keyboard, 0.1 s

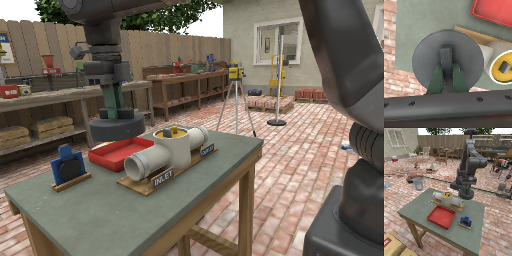R -190 114 529, 1 100 0, 28 0 96, 15. Base. Camera 332, -1 29 96, 100 5 0

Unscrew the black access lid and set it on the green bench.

> a11 f8 s14 e8 x15
